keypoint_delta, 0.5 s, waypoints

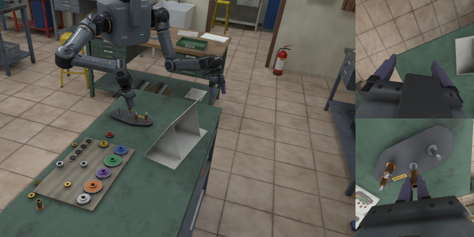R -219 934 1585, 17 96 21, -78 0 62, 17. L 337 877 1704, 22 94 -26, -76 0 -65, 94. Base. Camera 1031, 4 54 84, 100 -8 0

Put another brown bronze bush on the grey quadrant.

R499513500487501509513501489 L500500500 B500500500
